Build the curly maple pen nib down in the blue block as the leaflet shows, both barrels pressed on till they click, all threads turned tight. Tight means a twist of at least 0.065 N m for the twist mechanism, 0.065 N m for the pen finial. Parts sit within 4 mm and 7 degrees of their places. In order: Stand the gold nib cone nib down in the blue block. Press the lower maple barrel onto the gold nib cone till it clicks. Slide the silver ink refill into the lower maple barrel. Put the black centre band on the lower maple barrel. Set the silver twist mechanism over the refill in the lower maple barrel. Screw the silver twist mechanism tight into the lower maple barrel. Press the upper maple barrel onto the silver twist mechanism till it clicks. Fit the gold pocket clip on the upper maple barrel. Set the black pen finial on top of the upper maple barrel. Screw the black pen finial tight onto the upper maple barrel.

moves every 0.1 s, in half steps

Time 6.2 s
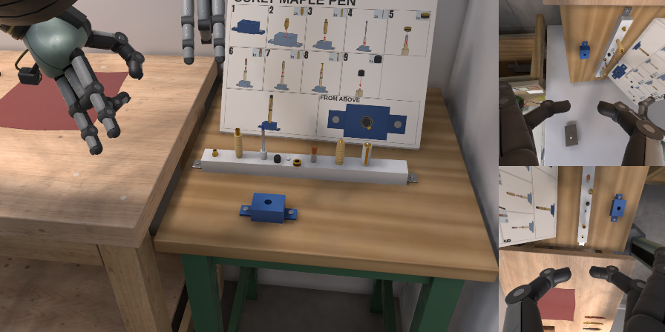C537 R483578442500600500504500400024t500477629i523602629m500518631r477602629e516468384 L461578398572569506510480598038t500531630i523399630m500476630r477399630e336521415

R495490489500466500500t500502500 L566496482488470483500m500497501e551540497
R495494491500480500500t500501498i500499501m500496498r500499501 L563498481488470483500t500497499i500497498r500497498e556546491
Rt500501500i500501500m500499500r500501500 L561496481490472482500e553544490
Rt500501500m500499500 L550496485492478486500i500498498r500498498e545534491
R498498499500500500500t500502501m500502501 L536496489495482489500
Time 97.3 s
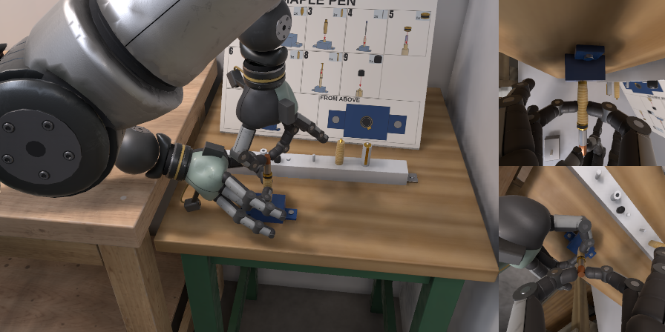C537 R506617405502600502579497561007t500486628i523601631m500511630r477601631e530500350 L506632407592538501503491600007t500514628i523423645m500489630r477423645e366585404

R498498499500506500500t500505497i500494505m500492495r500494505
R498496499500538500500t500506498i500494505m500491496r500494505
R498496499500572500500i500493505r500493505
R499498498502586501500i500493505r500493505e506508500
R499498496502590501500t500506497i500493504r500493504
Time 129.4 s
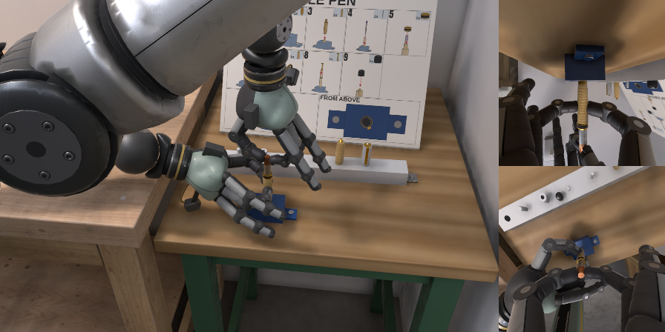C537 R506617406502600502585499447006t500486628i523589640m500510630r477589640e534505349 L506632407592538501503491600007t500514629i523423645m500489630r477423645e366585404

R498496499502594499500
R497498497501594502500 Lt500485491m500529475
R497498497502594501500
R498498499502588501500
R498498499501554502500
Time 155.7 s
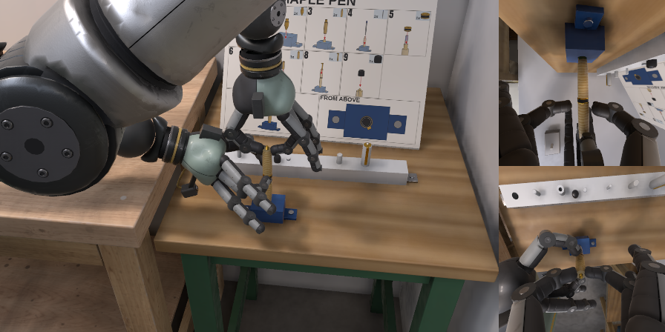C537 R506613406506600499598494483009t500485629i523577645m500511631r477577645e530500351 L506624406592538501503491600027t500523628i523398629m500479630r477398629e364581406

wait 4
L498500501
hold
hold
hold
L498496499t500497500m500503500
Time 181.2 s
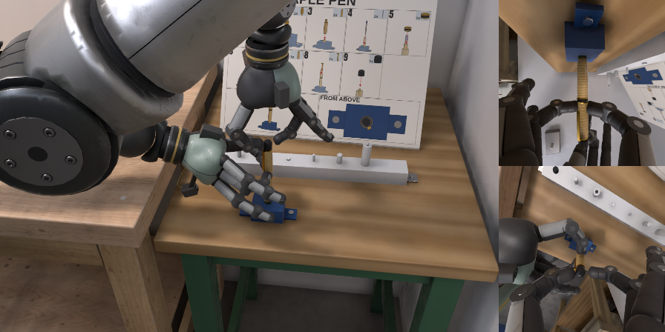C537 R506609406501600502589499546017t500482629i523596634m500516630r477594636e532501344 L506624407592538501503490599009t500515629i523423645m500488630r477423645e364581406

R498498499500438500500i500507495
Rr500506495
Rr500506495
hold
Rt500502500i500501499m500498500r500505496
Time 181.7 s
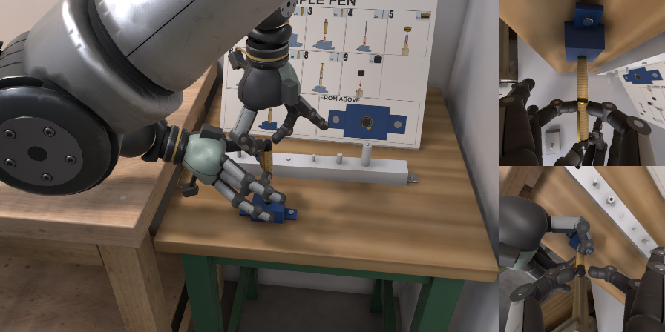C537 R506609406500600501579499561017t500482629i523601631m500516631r477600632e531500345 L506624407592538501503490599009t500515629i523423645m500488630r477423645e364581406

Rt500505500m500495500
Rm500495500
Rt500499500i500502498m500495500
Rt500500499m500498499
Rt500503498i500500499m500495497r500498501
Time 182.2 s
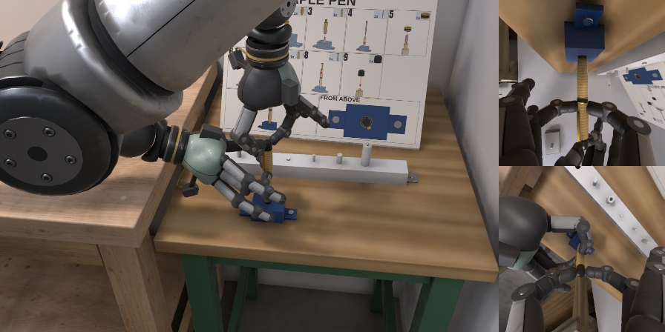C537 R506609406500600501579499561011t500483629i523600631m500512631r477602630e531500345 L506624407592538501503490600009t500515629i523423645m500488630r477423645e364581406

Rt500506496i500497502m500492494r500495504
Rt500507496i500494505m500491494r500494505
R498498499500506500500t500507497i500495504m500491495r500494505
R499496496500538500500i500496503r500494505
R499496496500572500500i500496502r500493505
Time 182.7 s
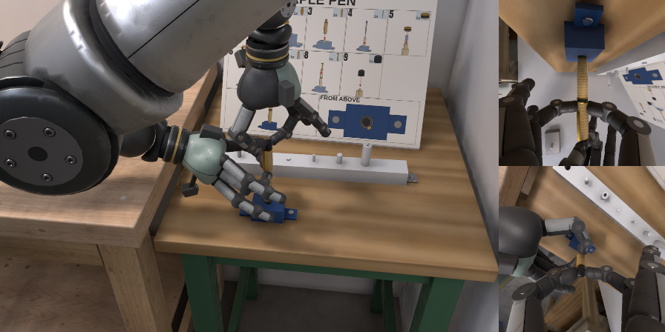C537 R506609406500600501590499544009t500485629i523592638m500511630r477594636e531500344 L506624407592538501503490600009t500515629i523423645m500488630r477423645e364581406

R499498496500586500500i500497502r500493504
R499498498500592500500i500498501r500493504
R497498497501592502500i500495503r500493504
R497498497501592502500r500493504
R499498496500590500500i500496502r500493504
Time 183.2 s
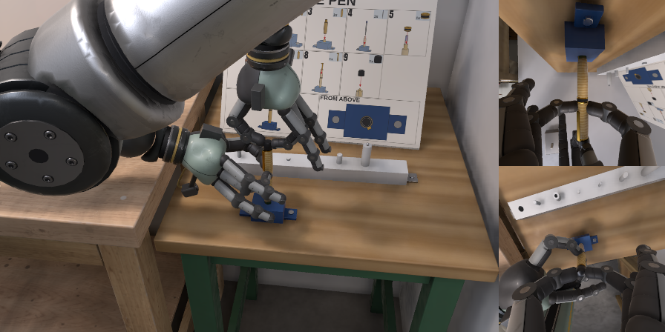C537 R506609405500600502592501460009t500485629i523585642m500511630r477583643e534505343 L506624407592538501503490599009t500515629i523423645m500488630r477423645e364581406

R499498496500590500500i500497502
R497498497501590502500
R497498497501590502500i500497501e502508501
R497498497498590501500i500499500r500499500
R495498497498584501500
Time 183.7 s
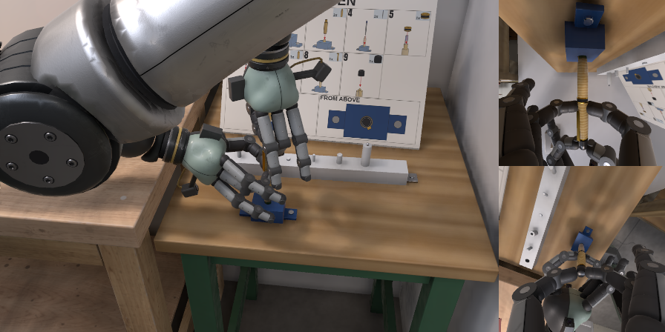C537 R506609405500600501530501405009t500485629i523582643m500511630r477579645e536507343 L506624406592538501503490599009t500515629i523423645m500488630r477423645e364581406

R498498499500552500500i500498501r500499500
hold
R497498497500502500500
hold
hold
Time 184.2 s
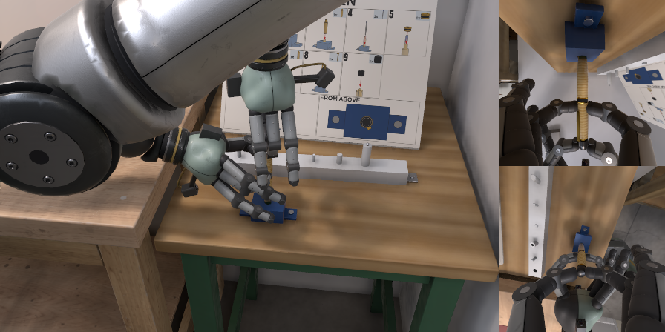C537 R506609405500600501515501401009t500485629i523580644m500511630r477578645e536508343 L506624406592538501503490599009t500515629i523423645m500488630r477423645e364581406

Rt500503498m500495497
R499498498500498500500t500501500m500499500
R499498498500494500500t500499500m500501500
R499498498502486499500
R498498499502452499500t500499500m500501500
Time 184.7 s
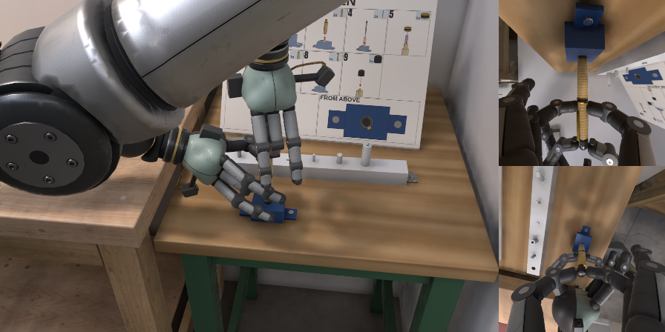C537 R506609405500600502525502403012t500484629i523580644m500513631r477578645e536508343 L506624407592538501503490599009t500515629i523423645m500488630r477423645e364581406

R499498498499414498500t500499500
R499498498499396498500t500497500m500502500
R498498499499392498500t500496499
R498498499502394499500t500497500
R498498501502394499500t500499500i500510494m500502500r500511494
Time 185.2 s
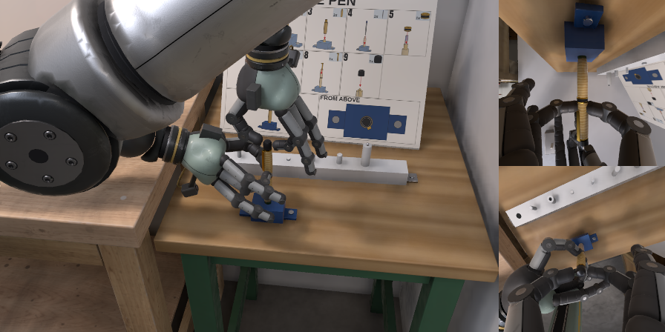C537 R506609405500600502594501467017t500480628i523580644m500515631r477578645e534505343 L506624407592538501503490600009t500515629i523423645m500488630r477423645e364581406

R498498501501392498500t500501501i500514492r500516491
R498498499499392498500t500501500i500516489r500516490
R498498499499392498500t500501500i500512492r500514490
R498496499501400498500i500509493e487482504
R498498499502440499500i500506495r500506495
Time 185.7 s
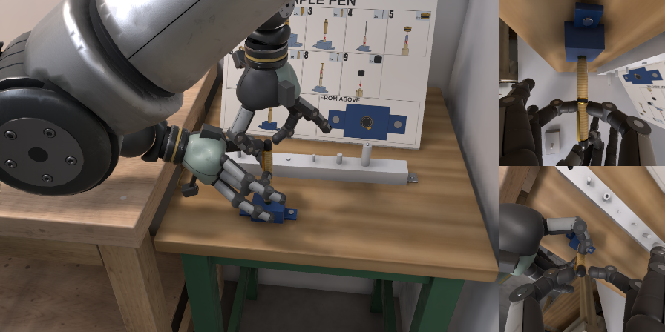C537 R506609406501600502582498558018t500481629i523601631m500516631r477599632e531500344 L506624407592538501503490600009t500515629i523423645m500488630r477423645e364581406

R499498498500478500500r500504497
hold
Ri500503497
hold
Rt500503500i500503497m500497500
Rt500505500m500495500
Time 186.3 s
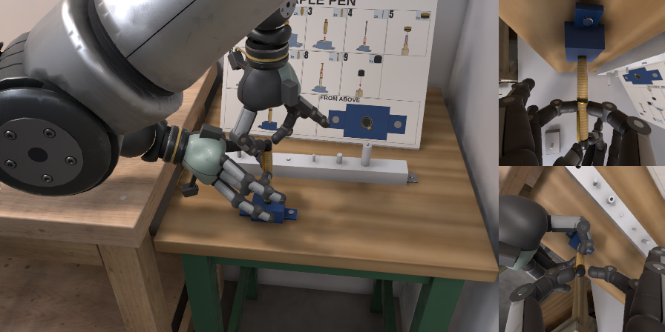C537 R506609406500600502579499561015t500483629i523600632m500515631r477603629e531500344 L506624407592538501503490600009t500515629i523423645m500488630r477423645e364581406

Rm500495500
Rt500499500m500495500
Rt500500499m500498498
Rt500503498i500502498m500494496r500498502
Rt500506497i500498501m500492495r500494505
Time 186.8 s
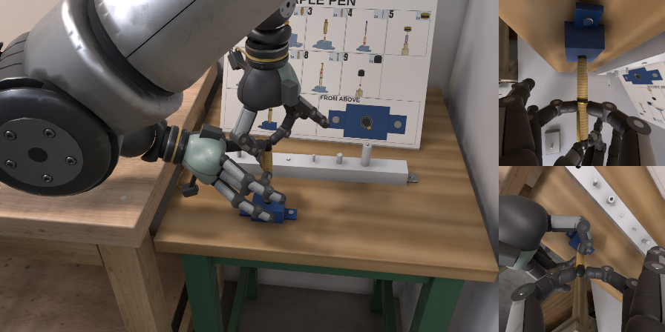C537 R506609406500600502579499561010t500484629i523598633m500512630r477602630e531500344 L506624407592538501503490600009t500515629i523423645m500488630r477423645e364581406

Rt500506497i500495504m500491495r500493506
R497498497500514500500t500507497i500495504m500491495r500493505
R497498497500550500500i500496502r500494505
R499498498501578502500i500497502r500493505
R499498498501590502500r500493504
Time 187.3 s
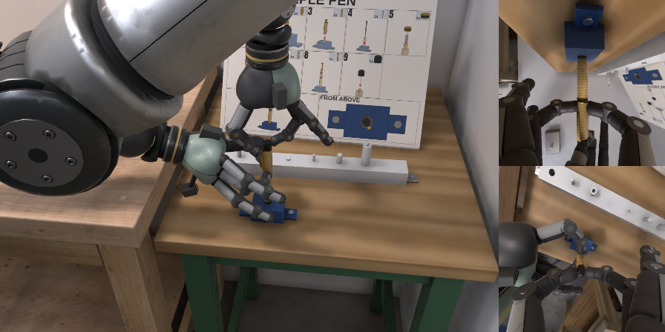C537 R506609406500600502597500523009t500485628i523590639m500511630r477591638e532502344 L506624407592538501503490600009t500515629i523423645m500488630r477423645e364581406

R499498496500590500500i500495503r500495503
R497498497500590500500i500496502r500495503
R497498497498590501500i500497502r500493504
R497498497499592502500i500497502r500494503
R498498499501590502500
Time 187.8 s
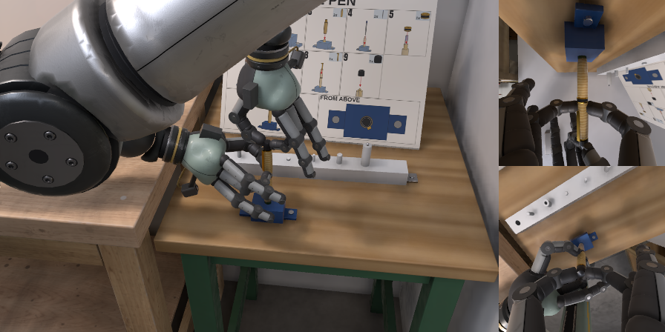C537 R506609405500600501580501440009t500485628i523585642m500511630r477582644e534505343 L506624407592538501503490600009t500515629i523423645m500488630r477423645e364581406

R498498499500592500500i500499500r500497501
R497498497500590500500r500497501e503508503
R497498497500590500500i500499500r500497501
R498498499500576500500i500497501
R499498498500542500500i500496502
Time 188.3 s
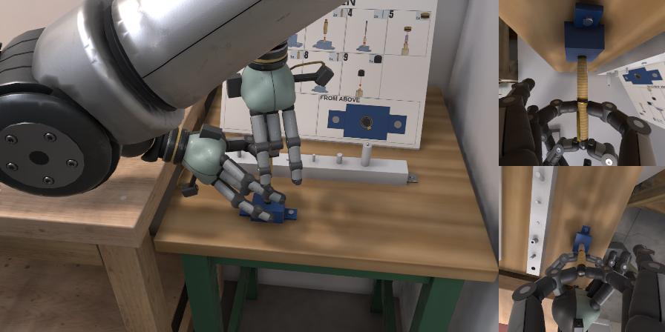C537 R506609405501600501517501401009t500485629i523582643m500511630r477578645e536508343 L506624407592538501503490600009t500515629i523423645m500488630r477423645e364581406

hold
Ri500496502
hold
Rt500504498i500499500m500494497
Rt500501500i500502499m500499500
R498498499500498500500t500499500m500501500
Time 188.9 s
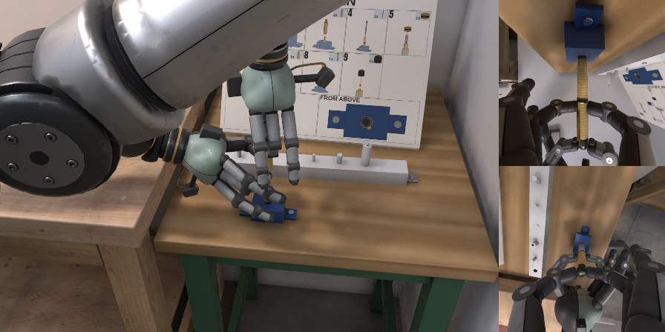C537 R506609405501600501515501401010t500485629i523579645m500512631r477578645e536508343 L506624407592538501503490599009t500515629i523423645m500488630r477423645e364581406

R498498499500494500500
R498498499500476500500t500499499m500500499
R499498498500438500500t500498500m500501500
R499498498502406499500t500497500m500502500
R499498498501396498500t500497500
